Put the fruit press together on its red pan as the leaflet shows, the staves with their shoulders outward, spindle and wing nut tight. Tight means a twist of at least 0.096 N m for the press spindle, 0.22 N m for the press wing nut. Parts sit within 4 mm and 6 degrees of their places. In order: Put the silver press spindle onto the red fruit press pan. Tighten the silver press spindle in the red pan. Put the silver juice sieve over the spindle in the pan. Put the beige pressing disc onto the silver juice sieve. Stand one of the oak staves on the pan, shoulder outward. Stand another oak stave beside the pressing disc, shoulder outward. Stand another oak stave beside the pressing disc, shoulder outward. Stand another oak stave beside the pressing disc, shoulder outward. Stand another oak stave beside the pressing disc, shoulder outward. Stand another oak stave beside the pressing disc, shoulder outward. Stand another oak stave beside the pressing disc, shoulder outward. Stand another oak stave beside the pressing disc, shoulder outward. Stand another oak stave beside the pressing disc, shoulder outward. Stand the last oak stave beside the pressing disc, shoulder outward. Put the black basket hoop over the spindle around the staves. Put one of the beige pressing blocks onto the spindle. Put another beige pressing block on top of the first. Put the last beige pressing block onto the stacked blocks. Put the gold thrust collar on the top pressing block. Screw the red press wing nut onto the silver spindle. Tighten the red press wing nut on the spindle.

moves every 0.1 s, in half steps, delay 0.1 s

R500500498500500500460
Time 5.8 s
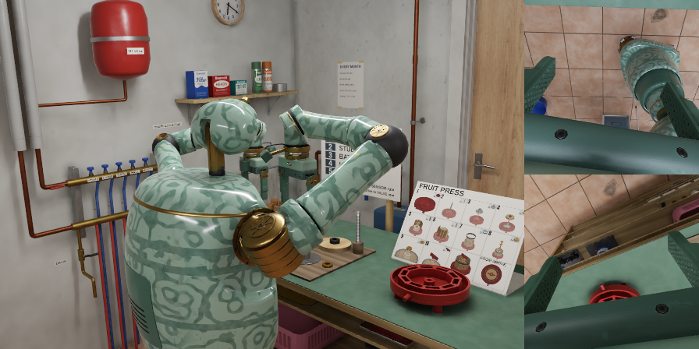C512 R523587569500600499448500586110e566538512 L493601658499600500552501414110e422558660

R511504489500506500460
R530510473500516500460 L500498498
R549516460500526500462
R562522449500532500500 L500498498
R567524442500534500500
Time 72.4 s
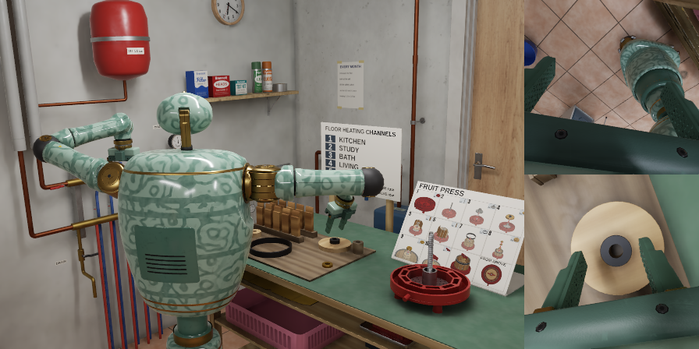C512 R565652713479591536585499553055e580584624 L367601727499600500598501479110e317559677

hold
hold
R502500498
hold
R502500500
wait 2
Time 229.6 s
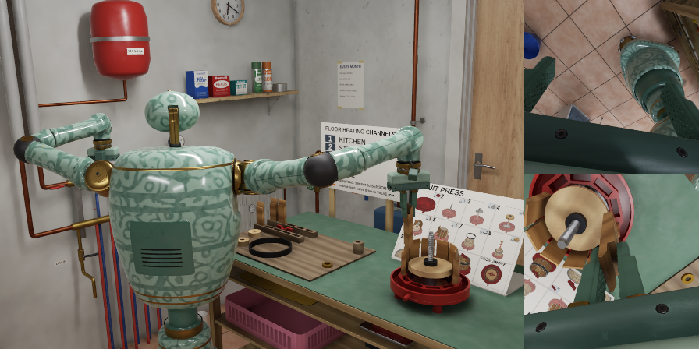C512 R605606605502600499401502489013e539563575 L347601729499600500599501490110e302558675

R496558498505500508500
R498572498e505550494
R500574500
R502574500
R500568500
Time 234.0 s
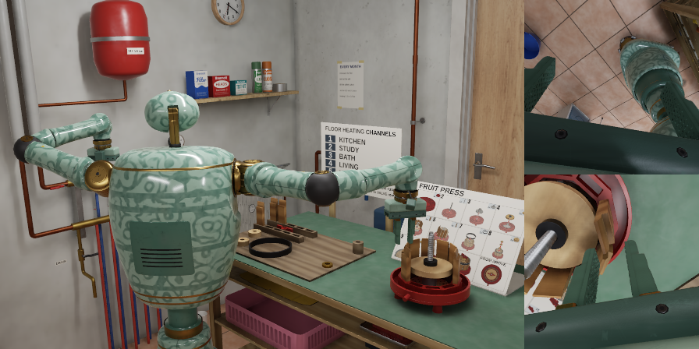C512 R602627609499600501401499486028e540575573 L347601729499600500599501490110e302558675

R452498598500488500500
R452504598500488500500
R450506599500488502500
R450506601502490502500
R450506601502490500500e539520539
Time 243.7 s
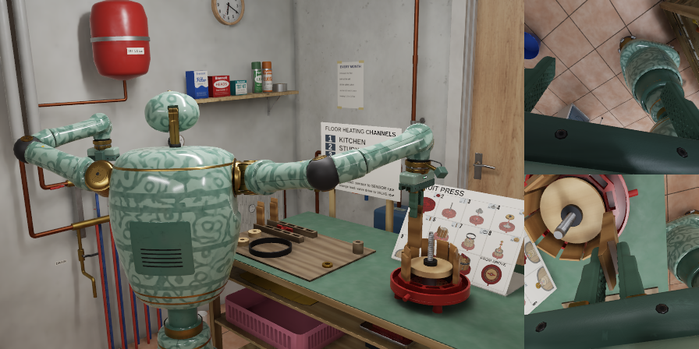C512 R608604595499600501427500432013e541565575 L347601729499600500599501490110e302558675

hold
hold
hold
R504532500
R506564499498500502500
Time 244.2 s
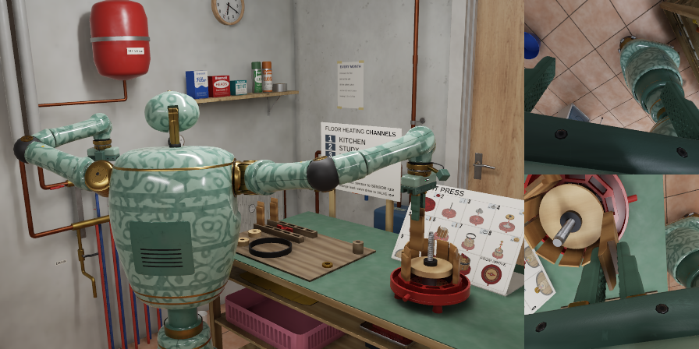C512 R608605594499600500427499432013e541566576 L347601729499600500599501490110e302558675

R504576502
R502574502
R500574500e498554494
R500566500e496552496
R500540500
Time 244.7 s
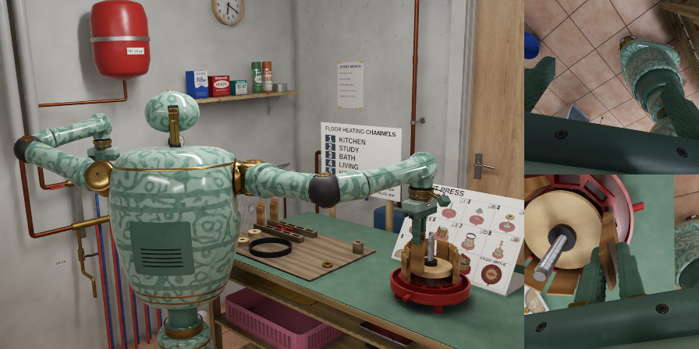C512 R609625594498600499427498432013e542578574 L347601729499600500599501490110e302558675

hold
hold
hold
hold
R500500500
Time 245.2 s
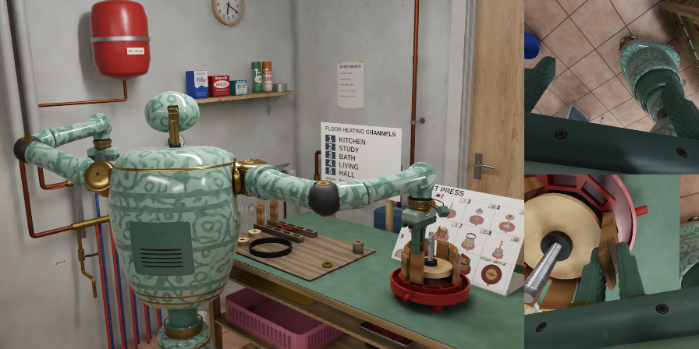C512 R609630594498600499427498432013e542582574 L347601729499600500599501490110e302558675

R500502500
R498506498
R498508498
R500510500
R500510500
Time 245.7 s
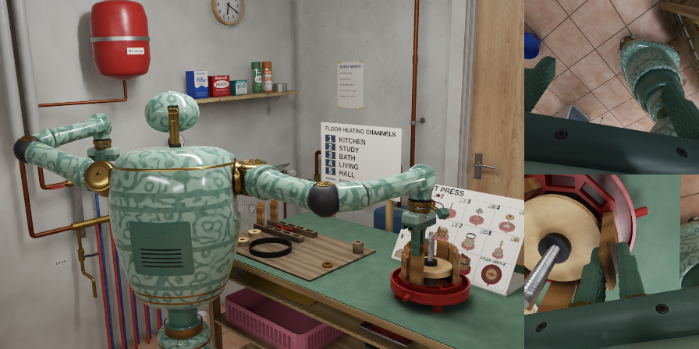C512 R609632594498600499427498432013e541583574 L347601729499600500599501490110e302558675

R500510500
R500510500500500498500
R500508500
R500508500
R500510500
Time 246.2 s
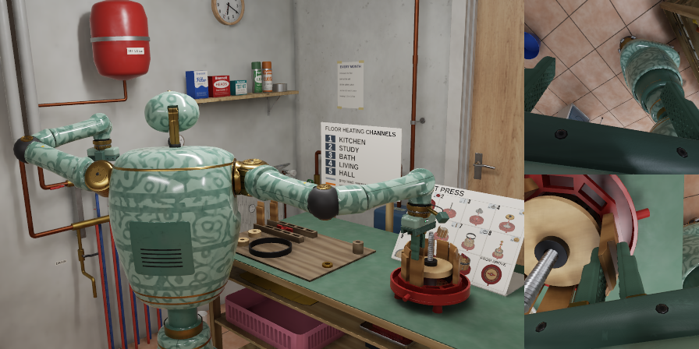C512 R609635594499600499427498432013e541584574 L347601729499600500599501490110e302558675

R500510500
R500510500
R500510500
R500510500
R502510500
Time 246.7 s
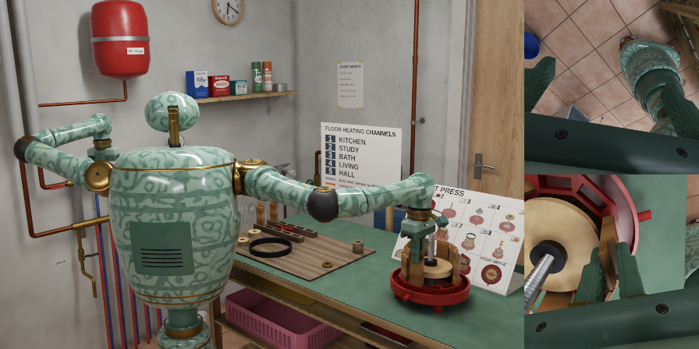C512 R609638594499600499427499432013e541586574 L347601729499600500599501490110e302558675

R502510500
R500506500
R500506500
hold
hold
R502500500
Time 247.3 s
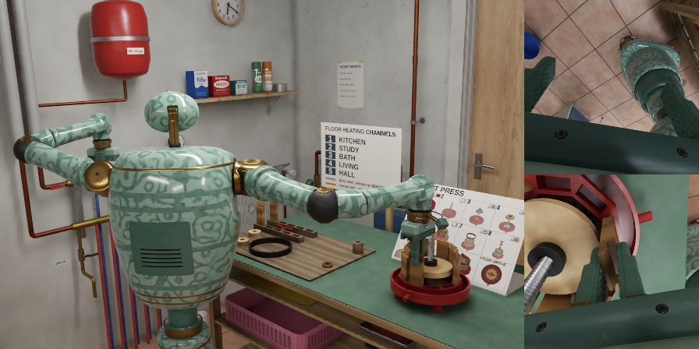C512 R609639594499600499427499432013e541587574 L347601729499600500599501490110e302558675

hold
hold
hold
R500500500500500500500
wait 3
R500500500500500500515
hold
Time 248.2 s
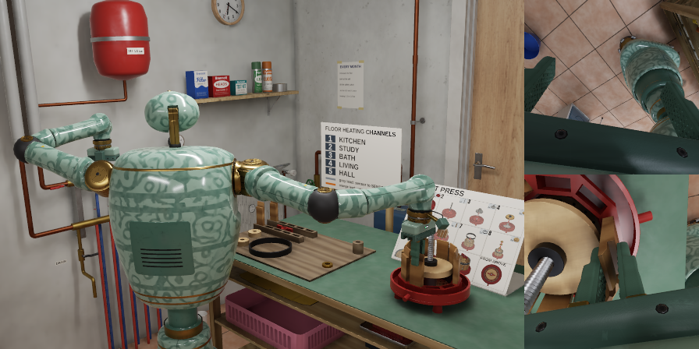C512 R609639594498600499427498432013e541587574 L347601729499600500599501490110e302558675

hold
hold
R500496500
R500482500
R498466502
R495448510
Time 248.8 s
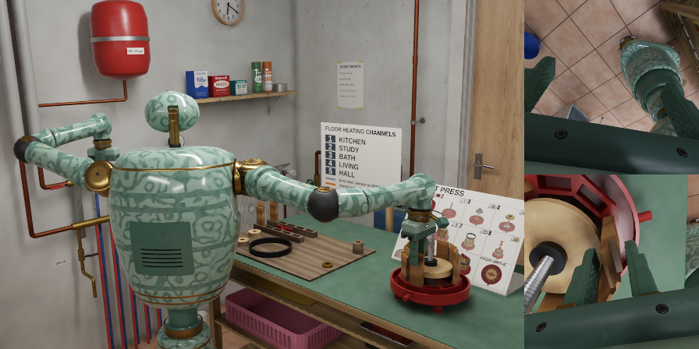C512 R609637594498600499427498432028e541586574 L347601729499600500599501490110e302558675

R488442525
R475458556
R463480585e502508502
R458496598502500500500
R454504600
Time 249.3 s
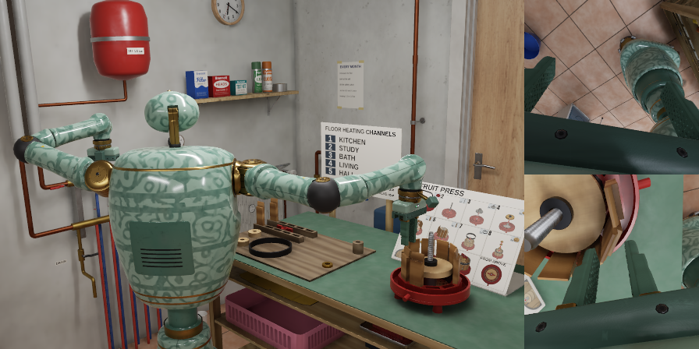C512 R604626606499600498427498432028e541580574 L347601729499600500599501490110e302558675

R454506596
R452504598
R452504598e528522528
R452506596e531524532
R450506597e535522539
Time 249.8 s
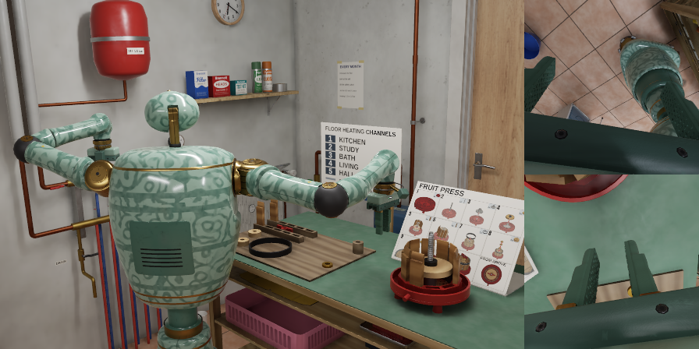C512 R591627633499600499427499432028e546585579 L347601729499600500599501490110e302558675

R450504595
R448506597502500500500
R446506595
R446504593
R446504595e540508573
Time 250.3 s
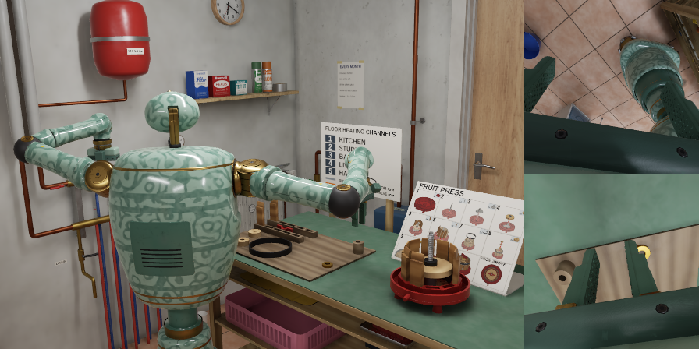C512 R576629659499600499427499432028e557589592 L347601730499600500599501490110e302558675

R446504593e539504581
R443504591e535494583
R441506591e531486586
R442504593502500500500e526474592
R441504591
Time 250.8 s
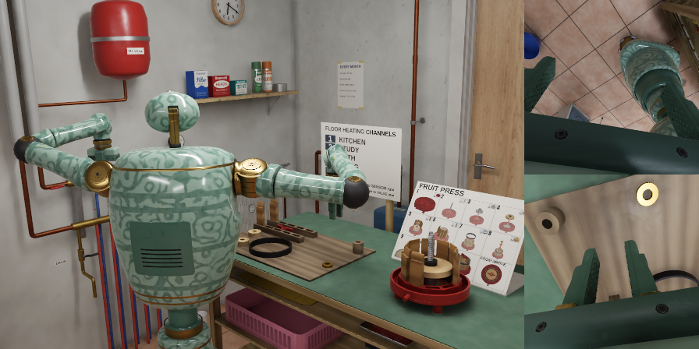C512 R561631685499600499427499432028e568588614 L347601730499600500599501490110e302558675

R441502589
R437504590
R437504592
R437504590
R437504590
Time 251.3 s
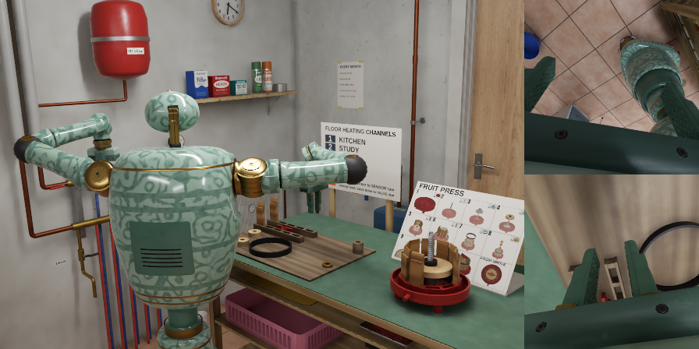C512 R544632709500600498427499432028e570576643 L347601730499600500599501490110e302558675

R435504588504500502500
R435504588e462476598
R433506588
R435504586
R435504586
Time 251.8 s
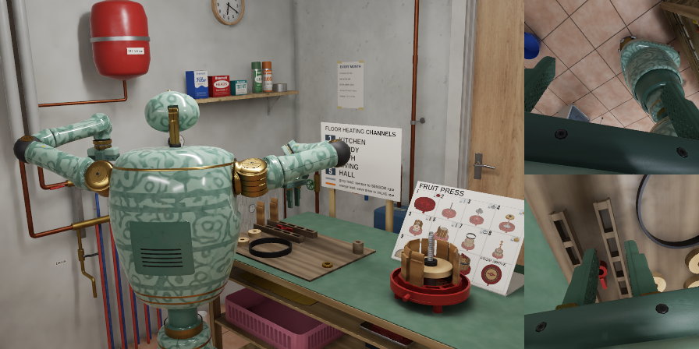C512 R526634733500600499427499432028e561569671 L347601730499600500599501490110e302558675

R433504586
R433504584
R431504584
R431504582
R432504580
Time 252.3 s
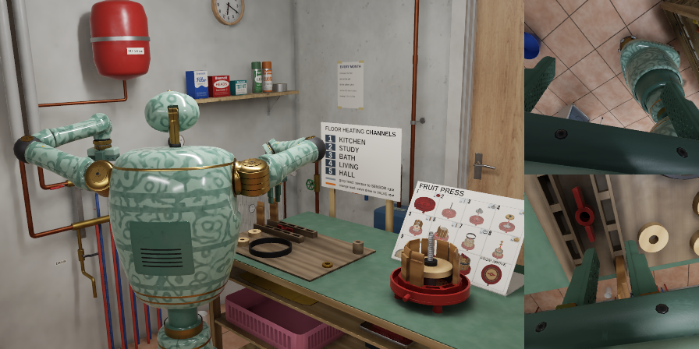C512 R508635756499600499427499432028e543569695 L347601730499600500599501490110e302558675

R445504567
R462502547
R482500524
hold
hold
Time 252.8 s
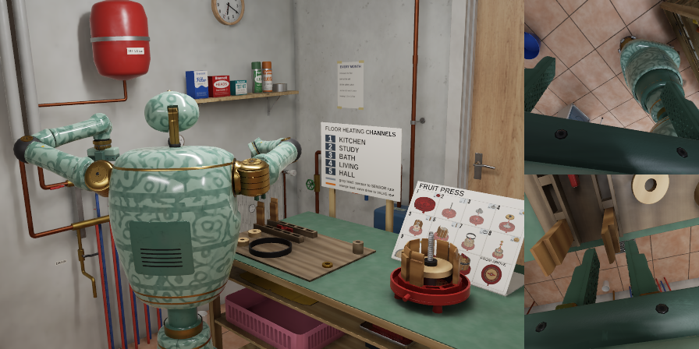C512 R495636772499600499427499432028e524572706 L347601730499600500599501490110e302558675

hold
R502520502502500498500
R502540500
R502548500
R502546500
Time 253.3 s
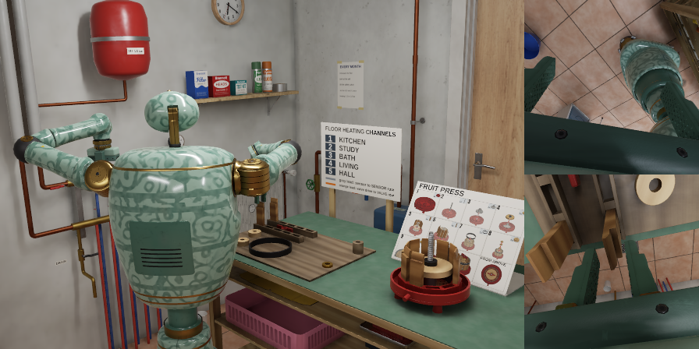C512 R495641772500600500427500432028e524574707 L347601730499600500599501490110e302558675

R500526500
hold
hold
R500498498500500500472
hold
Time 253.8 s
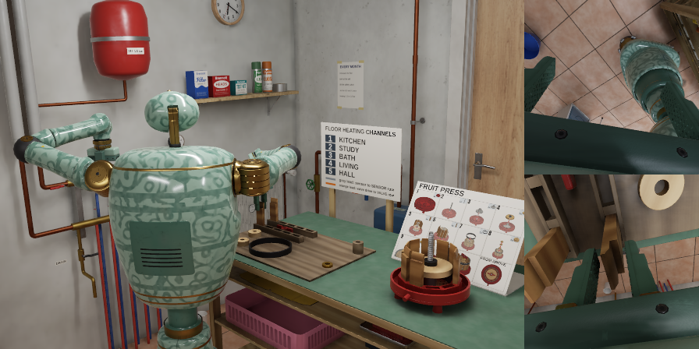C512 R495647772500600500427500432028e524578707 L347601730499600500599501490110e302558675

hold
hold
hold
hold
R502494500
R502472500
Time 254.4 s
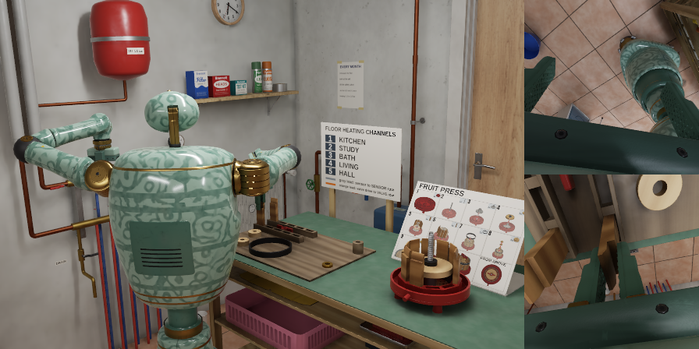C512 R495647772500600500427499432013e524578707 L347601730499600500599501490110e302558675

R502452500
R502462500
hold
hold
R498500500
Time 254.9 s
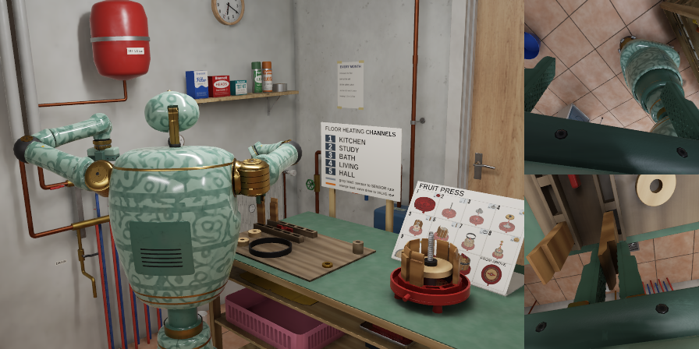C512 R495640772500600500427500432013e525574706 L347601730499600500599501490110e302558675

R500496496
R510480479500498500500
R523464460500496500500
R541464438500494502500
R554470421500490500500
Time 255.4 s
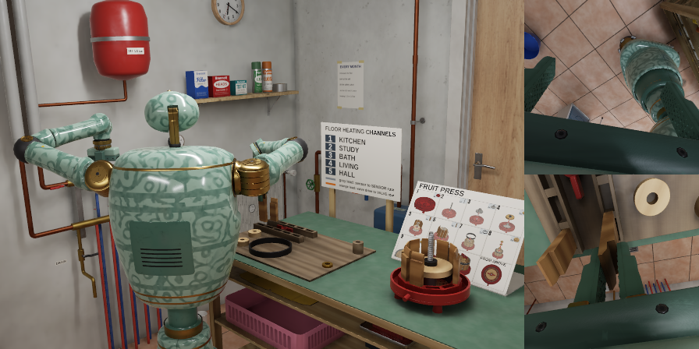C512 R499635766500600501428501430013e530571703 L347601730499600499599501490110e302558675

R559476413498488500500
R561480411496490500500
R561482411498492500500
R561484413498492500500
R561484411498492500500
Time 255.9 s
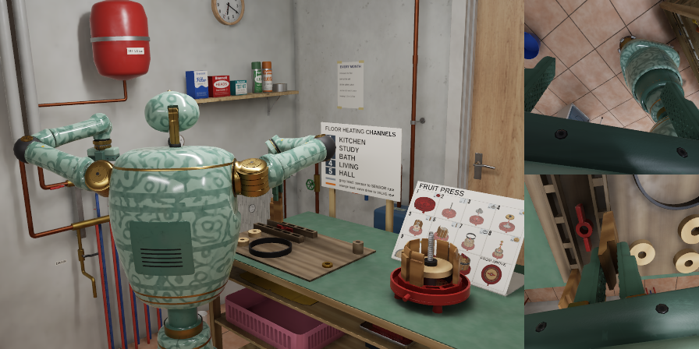C512 R515629742500600501435501424013e552567684 L347601730499600499599501490110e302558675

R561482411498492500500
R561482409498492500500
R561484411498492498500
R561484413498492498500
R561482411496492500500
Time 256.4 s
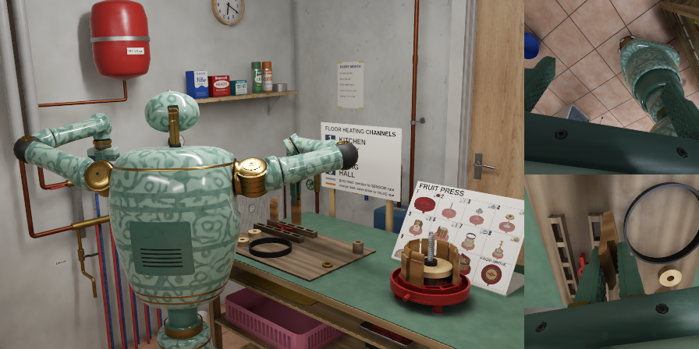C512 R531625718500600501441501419013e567569657 L347601729499600499599501490110e302558675

R561482409496492500500
R561484411498492498500
R559484411498492498500
R559484411498492500500
R559484411498492500500
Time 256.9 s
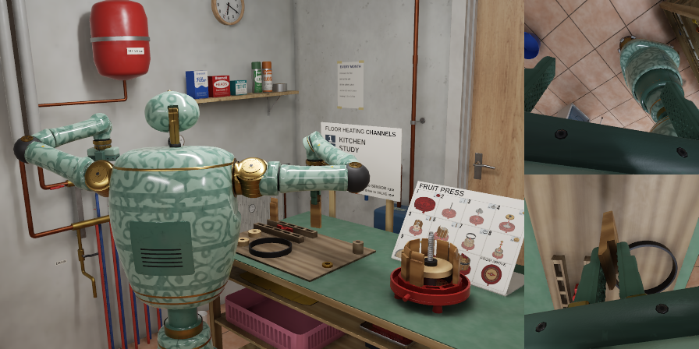C512 R548620694499600501448501415013e571581629 L347601729499600499599501490110e302558675

R559484413498492500500
R561484411496492500500e474504412 Le500500500
R559484411496492498500e468480410 Le500500500
R561482411498492498500e462466409 Le500500500
R561482411500492498500e457460415
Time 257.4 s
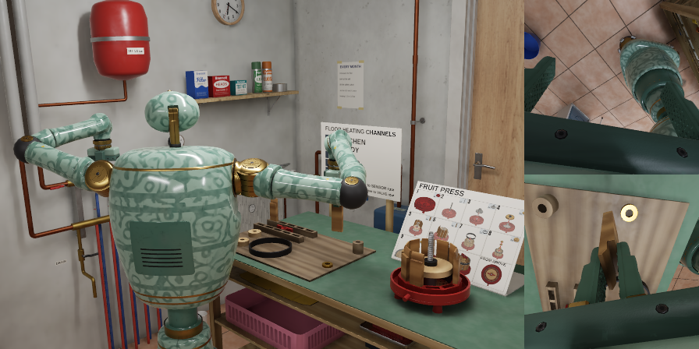C512 R564616670499600500455500411013e564587604 L347601729499600500599501490110e302558675

R561482411500490498500e456468425
R561482411498490498500e456476435
R561482411498492498500
R561482411498492500500
R559482411500492500500
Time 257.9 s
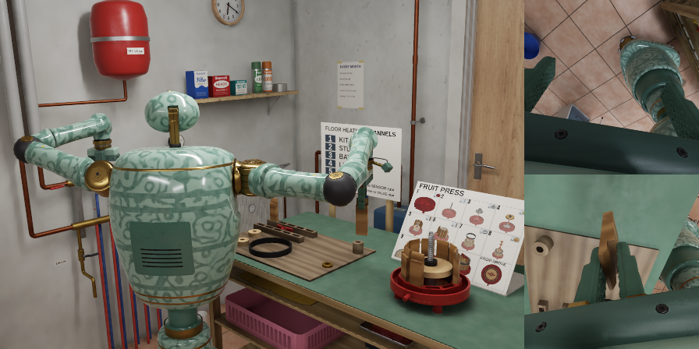C512 R581611645499600500462500407013e552579585 L347601729499600500599501490110e302558675

R561484411500492498500
R561484411498492498500e474474478
R559482413498492498500e483476487
R561482411500492500500
R559484411500492500500
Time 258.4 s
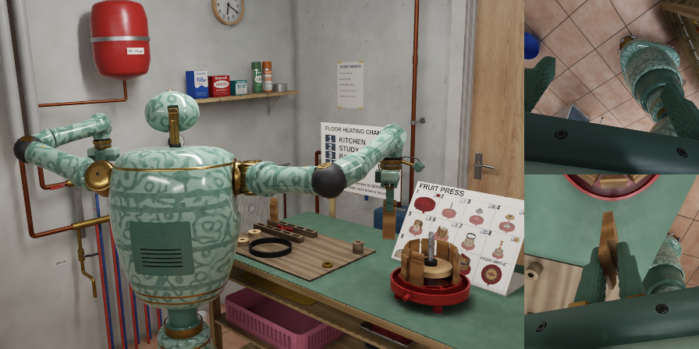C512 R597606621499600500470500405013e544571577 L347601729499600500599501490110e302558675

R559484411498492498500
R559484413498490498500
R561488413498490498500
R557496415498490498500e524490526
R544510432498492498500
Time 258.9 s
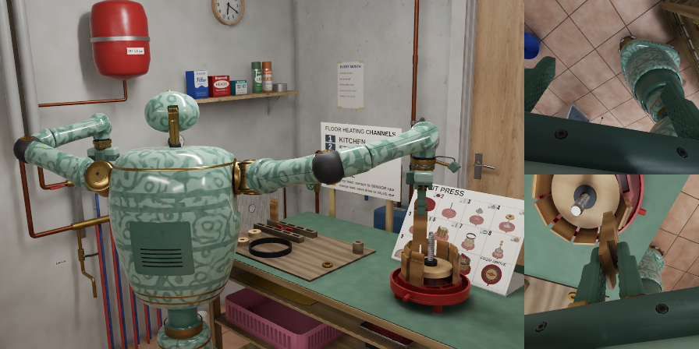C512 R614603597499600500478499402013e545562580 L347601729499600500599501490110e302558675

R530520455
R516514477
hold
R500500500500498500500
hold
